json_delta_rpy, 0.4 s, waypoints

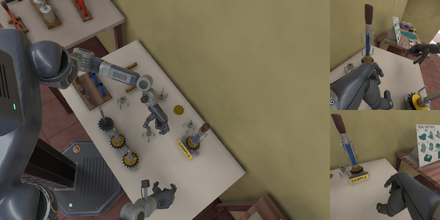R 471 -125 874, 8 55 -83, 99 -15 0, 32, tips 15 14 124, 15 79 126, 7 44 75, -10 40 67, -21 39 60. L 427 107 885, -29 -67 -68, -94 33 6, 26, tips 16 -18 106, 16 -75 107, 6 -43 74, -10 -40 66, -21 -39 59. Base. Camera 358 -216 1946, 11 38 -92, 99 -3 10

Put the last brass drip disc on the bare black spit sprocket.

{"right": {"position": {"x": 0.1, "y": -0.2, "z": -0.1}, "rotation": {"roll": 0.0, "pitch": -0.1, "yaw": 0.0}, "thumb": {"thumb_x": 0.1, "thumb_y": -0.1, "thumb_z": 0.0}, "index": {"index_x": 0.0, "index_y": 0.2, "index_z": 0.0}, "middle": {"middle_x": -0.1, "middle_y": 0.0, "middle_z": -0.7}, "ring": {"ring_x": 0.0, "ring_y": 0.1, "ring_z": 0.1}, "little": {"little_x": 0.1, "little_y": -0.3, "little_z": -0.4}}, "left": {"position": {"x": 36.4, "y": 47.3, "z": 5.3}, "rotation": {"roll": 3.9, "pitch": 1.1, "yaw": 25.2}, "grip": 0.25, "thumb": {"thumb_x": 0.0, "thumb_y": -1.0, "thumb_z": 0.0}, "index": {"index_x": 0.0, "index_y": 1.0, "index_z": 0.0}, "middle": {"middle_x": 1.0, "middle_y": 0.0, "middle_z": 0.0}, "ring": {"ring_x": 0.0, "ring_y": 0.0, "ring_z": 0.8}, "little": {"little_x": 0.0, "little_y": 0.0, "little_z": 1.0}}, "base": {"forward": -0.2, "left": 0.1, "turn_left": 0.0}}
